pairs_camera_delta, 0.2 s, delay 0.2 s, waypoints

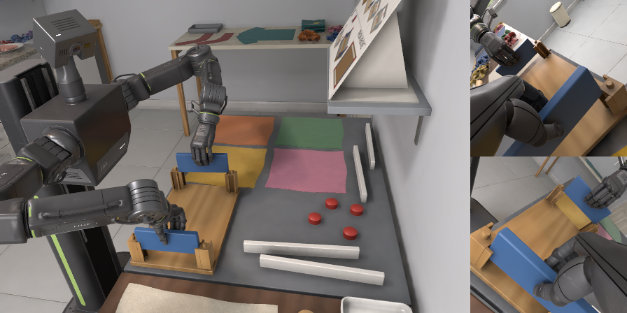R -163 191 892, 8 87 49, 14 -50 86, 9, tips 13 24 105, 19 46 105, 4 46 104, -10 44 101, -23 43 92. L -103 13 1130, 5 84 54, 35 -52 78, 8, tips 14 -27 105, 18 -50 105, 3 -47 105, -10 -44 102, -23 -46 91. Base. Camera 713, -7 -85 -52

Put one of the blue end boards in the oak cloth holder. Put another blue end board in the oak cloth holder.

R: position x=+1 y=+17 z=+10 rotation rx=+0.8 ry=-0.4 rz=-0.4 grip=-9 thumb thumb_x=-2 thumb_y=+17 thumb_z=-5 index index_x=-2 index_y=-12 index_z=-5 middle middle_x=+0 middle_y=-1 middle_z=+0 ring ring_x=+1 ring_y=-1 ring_z=-1 little little_x=+1 little_y=-2 little_z=+0 | L: rotation rx=+0.0 ry=-0.5 rz=-0.1 grip=-8 thumb thumb_x=+0 thumb_y=-19 thumb_z=-7 index index_x=-1 index_y=+9 index_z=-3 middle middle_x=+0 middle_y=+6 middle_z=-2 ring ring_x=+0 ring_y=+3 ring_z=-2 | base forward=+0 left=-1 turn_left=+0.0
